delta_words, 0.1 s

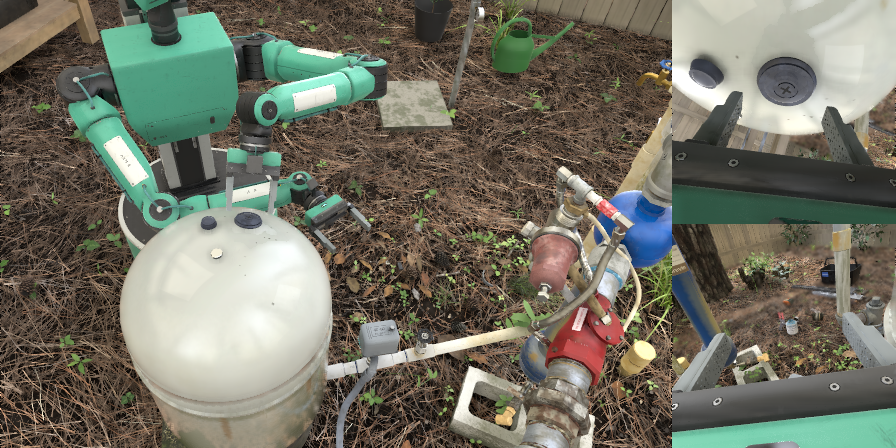R 77 1075 905, 64 7 -76, -77 1 -64, 110. L -153 863 805, -7 79 -61, 98 17 10, 79. Camera 1731, 3 75 66, 100 -4 0

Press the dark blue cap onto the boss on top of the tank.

R right 0 L left 1 down 12 near 5 tipaway 0
